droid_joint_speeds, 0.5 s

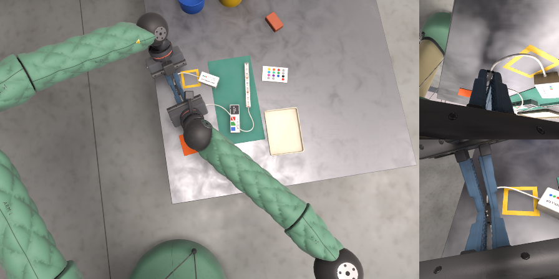R joints 83 -11 -93 83 -129 40 40, 654 564 32, 28 76 -59, 94 -35 1, 9. L joints -41 111 21 93 -41 77 -110, 664 590 33, -19 -52 -83, 94 -35 0, 9. Torso joints 560. Camera 517 290 1036, 10 10 -99, 71 -70 0

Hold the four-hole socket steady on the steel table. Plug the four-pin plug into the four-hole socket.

[0.00, 0.03, 0.01, 0.05, -0.01, 0.02, 0.01, 1.00, 0.00, 0.00, 0.00, 0.00, 0.00, 0.00, 0.00, 1.00, 0.000]
